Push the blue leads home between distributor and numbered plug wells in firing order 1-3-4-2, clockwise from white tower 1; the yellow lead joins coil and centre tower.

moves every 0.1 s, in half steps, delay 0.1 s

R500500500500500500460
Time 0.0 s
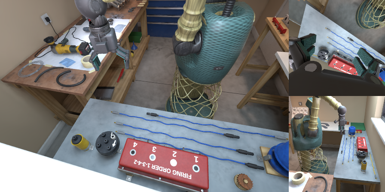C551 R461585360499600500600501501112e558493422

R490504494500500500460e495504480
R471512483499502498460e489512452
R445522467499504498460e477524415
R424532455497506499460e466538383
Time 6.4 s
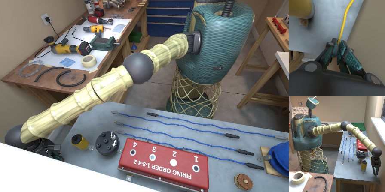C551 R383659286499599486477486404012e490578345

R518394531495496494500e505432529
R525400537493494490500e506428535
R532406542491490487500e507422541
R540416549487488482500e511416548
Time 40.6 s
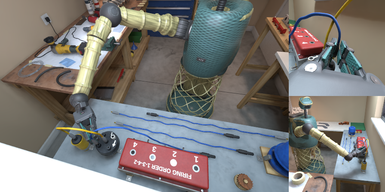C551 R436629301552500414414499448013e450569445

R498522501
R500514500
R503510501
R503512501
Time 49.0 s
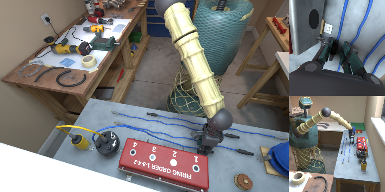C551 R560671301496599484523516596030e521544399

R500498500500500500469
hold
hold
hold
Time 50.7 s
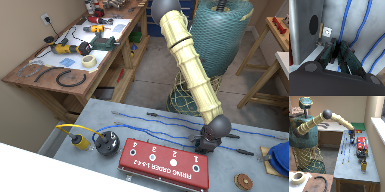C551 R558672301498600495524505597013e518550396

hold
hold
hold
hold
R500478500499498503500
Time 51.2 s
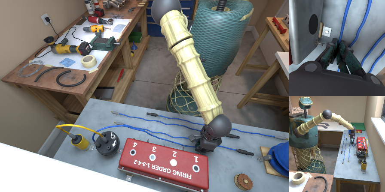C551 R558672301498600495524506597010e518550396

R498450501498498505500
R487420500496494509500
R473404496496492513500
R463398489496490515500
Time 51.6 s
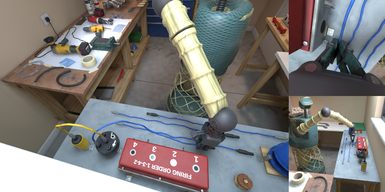C551 R556660300493599492520509598010e519544400

R460398487495490516500
R455398487493490517500
R455400487493490517500e514454538
R455400487493490517500
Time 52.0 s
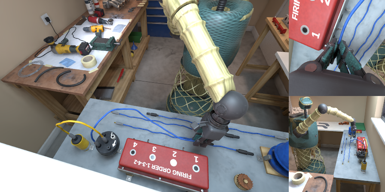C551 R547638298482598487512515598010e520534408

R454402485493490517500
R450404485495490516500
R447406484495490516500
R445406483493490517500
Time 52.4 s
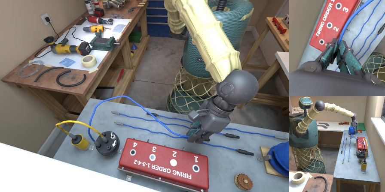C551 R537616295472594481502520598010e522526416

R445408483492488520500
R445414483490486525500
R444422481488482529500
R443422480487480531500
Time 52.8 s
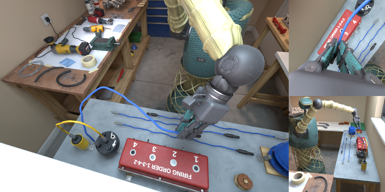C551 R524597291460587472488526596010e522521422

R439420481487482531500e517474529
R437422482487482531500e514476529
R436420480487480531500e507478528
R433422478487480531500e500482527
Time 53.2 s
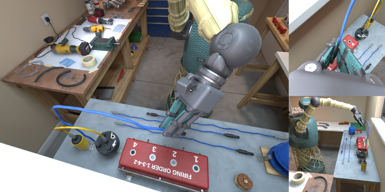C551 R511580287446573458468529590010e525516428

R429422480486482530500e497484526
R431422479488482529500e494486523
R433424478488480530500e493488521
R436430479487480531500
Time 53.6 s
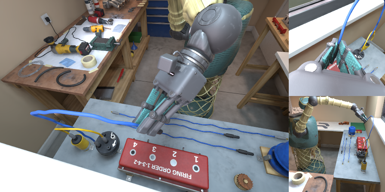C551 R496562282439556444450528582010e524512433

R436444480487480531500
R443474484487482531500
R451508487486482530500
R467554492488484526500
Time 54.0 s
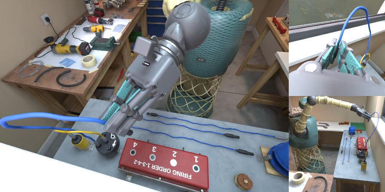C551 R481554278438533429431520570010e523510437

R482592500490486521500
R492612502493488517500
R495612503495490516500
R493610504495490516500
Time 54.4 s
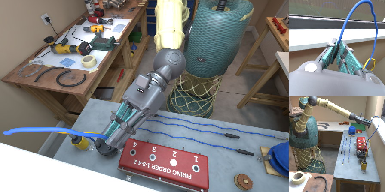C551 R478575278441520422423513562010e521514432

R495608503493490517500
R496608502492490515500e436552467
R497608504492488515500e444554465
R499604512495488516500
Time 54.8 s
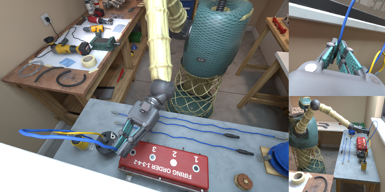C551 R477596279444510418418508556010e510522427

R503598523495490516500
R506586539495492512500e464536482
R511570548496494509500e473524491
R512550546497496508500e462524504
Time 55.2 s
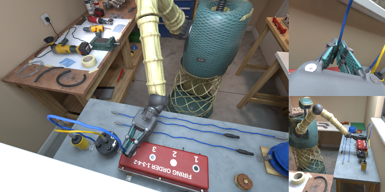C551 R478617285450502413413501550010e500532422

R508534534e450526512
R503518519e464518509
hold
hold
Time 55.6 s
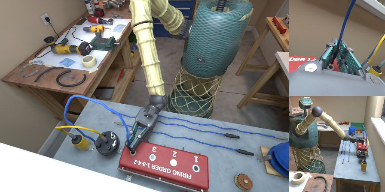C551 R479623291451500413413500549011e492536423

hold
hold
hold
hold
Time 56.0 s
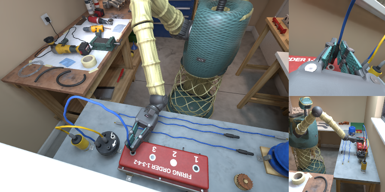C551 R480623291451500413413499549015e492536423

R500500500
R498500501
hold
hold
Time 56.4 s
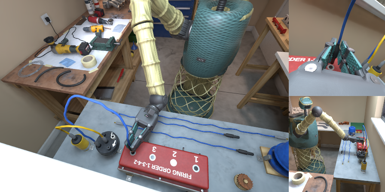C551 R479623291451500413413499549016e492536423

hold
R500516500498500501500
R498530501496500502500
R497530499
R498518501
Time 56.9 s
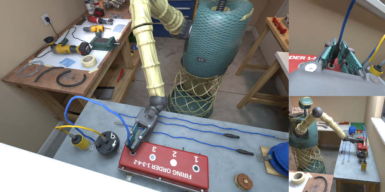C551 R479627291451498413413499549016e490540421

R501510502
R503512501
R502520499e501510488
R502528499e502512486
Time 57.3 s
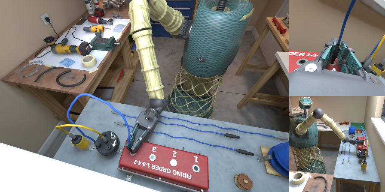C551 R479630291451497413413499549016e490541420

R500528500502500499500e499514489
R500530500504500498500e497514490
R499532498505500497500e496514491
R499540498507500496500e497514490
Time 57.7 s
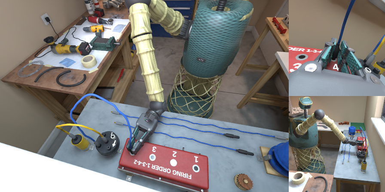C551 R479634291451497413413499549016e490544417

R499532498
R500522500
R500510500502500499500
R501496502500500500500
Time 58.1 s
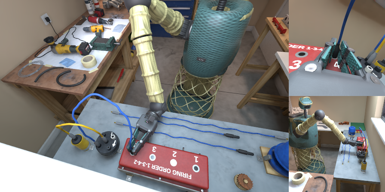C551 R479636291451498413413499549016e489545416

R503494501
hold
hold
R503494501498498501510
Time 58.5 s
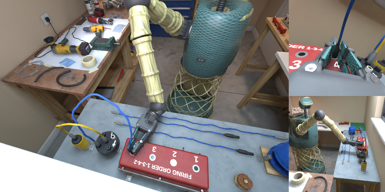C551 R479636291451498413413499549016e489545417

R501494502498498501508
R501494502
hold
R507500510
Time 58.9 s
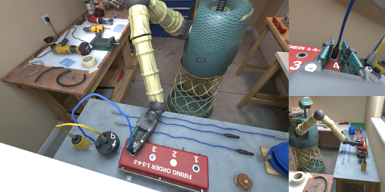C551 R479635291451497413413499549024e489545417

R517498529e506484508
R525492550505498502500e507468523
R524486562512490505500e505452545
R519478564518484509500
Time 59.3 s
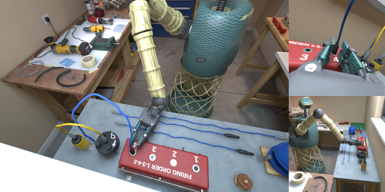C551 R483634299453499412412497547024e490541420

R511474562523480511500
R506474557526478512500
R501474555528478511500
R495476552529476512500e505444585
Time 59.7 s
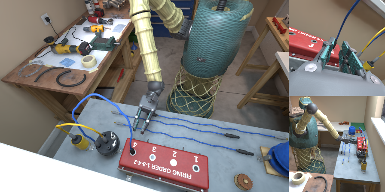C551 R485629312466512407407483532024e490528435

R486480547529476512500
R480488539528478511516
R476492532528478511500
R476496523528476511500
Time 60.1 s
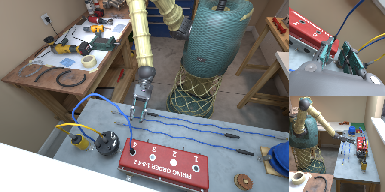C551 R481625322482531407405469508040e488518456

R474498520527476513500
R472500516526478512500
R470498515528478511500
R468500516528478511500
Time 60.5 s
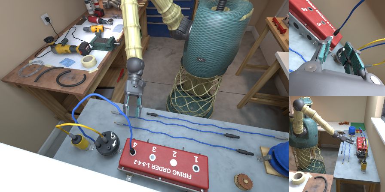C551 R476625326493546412409462487040e483518465

R463502516526476512500
R460504514526476512500
R458506514528478511500
R461504515529478512500
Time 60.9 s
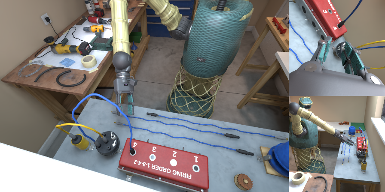C551 R467626330502563422416459464040e472524475

R462506514527476513500e456540515
R464510513526478512500e460540505
R463514512526478512500
R470516511526478512500
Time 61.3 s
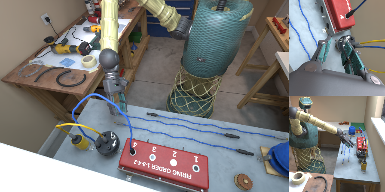C551 R459628333508578438428461442040e463532478

R472516512527478513500
R472520512527478513500
R470524511528476511500
R470534511528476511500
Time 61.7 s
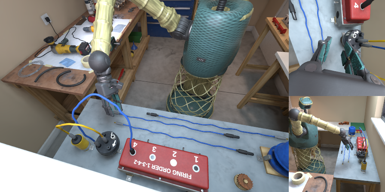C551 R452632336509589456443469424040e461536473

R470542511527478513500
R472550512527478513500e503520449
R474556511527478513500e502524445
R476562510527478513500e505524439
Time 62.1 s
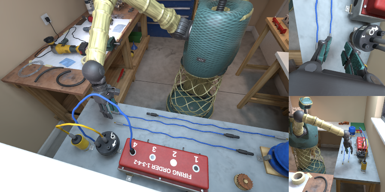C551 R446641338507597477460482410040e460540463

R481568507527478513500
R489562505523480511500
R491548504518486509500
R494528505512492505500
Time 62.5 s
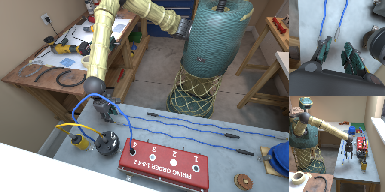C551 R442655340501600496475496403040e462546450

R498512501
R500502500501498502500
hold
hold
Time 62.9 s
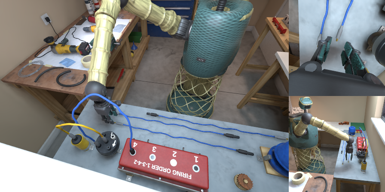C551 R441658340499600500478500402040e463547446

hold
hold
R503498501
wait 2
R502500499
hold
R504500498
R512508496500502500500
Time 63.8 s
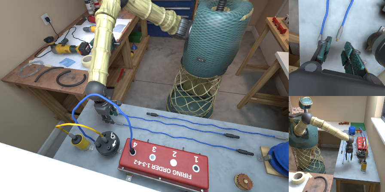C551 R441658340499600500478499402040e463547446

R524520495500504500500e504504489
R540532491500504500500e506506481
R547540487500504500500e512506474
R542542490500504500500e511508472
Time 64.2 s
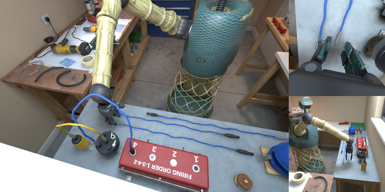C551 R446662339499600500476499403040e464547444

R526540494
R510530497
R503522501
R503510501
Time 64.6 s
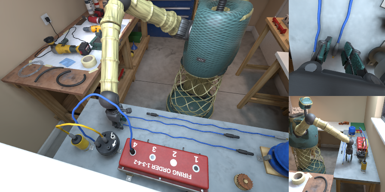C551 R452671337499600500474500403040e466549439

hold
hold
R500498500500500500460
hold
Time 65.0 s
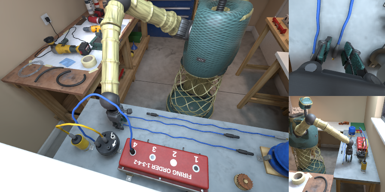C551 R452672337499600500474499403040e466550438

hold
hold
hold
hold
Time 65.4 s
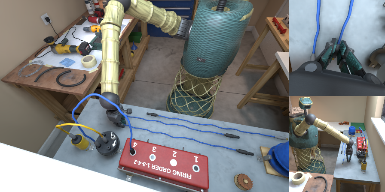C551 R452672337499600500474499403013e466550438

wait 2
R502476499496502500500
R501454497489506496500
R502440495481510494500e484478553
R502440490474512493500e478480563
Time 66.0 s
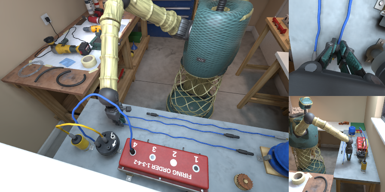C551 R452666337501600494471495404013e466547442

R501446488470514490500e477484565
R502450486470516488500e476490564
R504452485470516488500e475496562
R502454486470516488500e478498558
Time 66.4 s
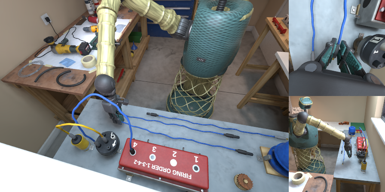C551 R453654334505596472460477411013e461543455

R502456486469518487500
R502458486469518487500
R504460487471518488500
R505462484471520488500
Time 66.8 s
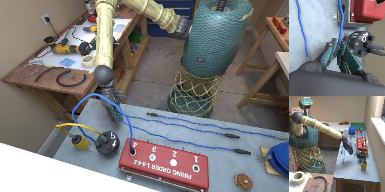C551 R453645331509586450446462425013e457543467

R509466482473520487500
R510468484473520487500
R511472481473522487500
R514474479473522487500
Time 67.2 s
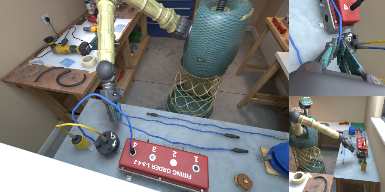C551 R455637327508573432432454443013e457541473

R518476478476524488500
R518480478476524488500
R520480477476524488500
R520484477476526488500
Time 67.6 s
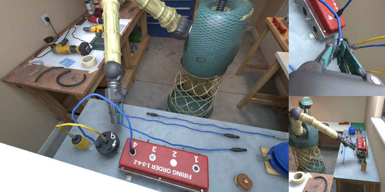C551 R459632322500557418418453468013e464533470

R521488476476526488500e565456447
R523488475477526489500e571460440
R523490475479528490500e567466437
R520492477479528488500e564474436
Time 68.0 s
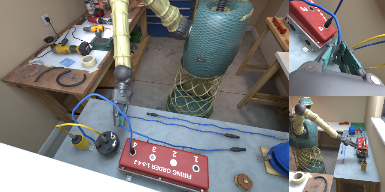C551 R463630317489544411411457489013e475527461

R515494477477528489500e561482438
R513494478478528491500e555490441
R510494479479528490500
R506494481479530490500
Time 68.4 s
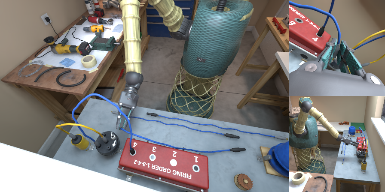C551 R466628312473531409408464515013e487523448

R503496479479530493500
R499498476479530493500
R493498477479530493500
R487500478479528493500e527522446
